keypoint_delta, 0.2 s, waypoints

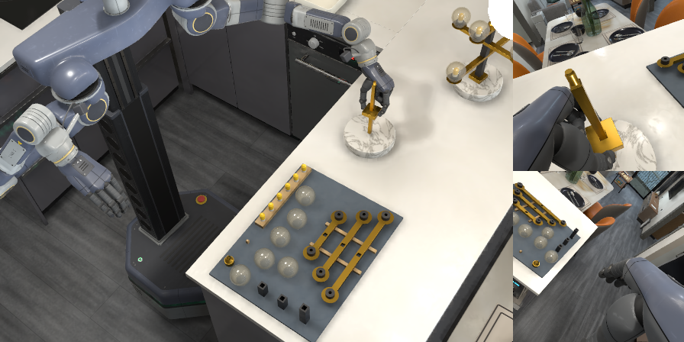R -445 1222 853, 0 100 0, 85 -1 -52, 96, tips 15 -12 123, 21 106 124, 4 106 125, -13 107 122, -28 104 102. L 236 1478 1301, -20 93 -32, -83 1 56, 25, tips 15 -19 124, 15 -73 125, 6 -45 63, -10 -43 56, -22 -42 51. Base. Camera 1614, -6 80 59, 100 8 0

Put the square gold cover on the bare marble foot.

R500500500500500500500500500 L500541500512500492487500510t501484497i502515496m500500500r500500500l501500500 B500500500
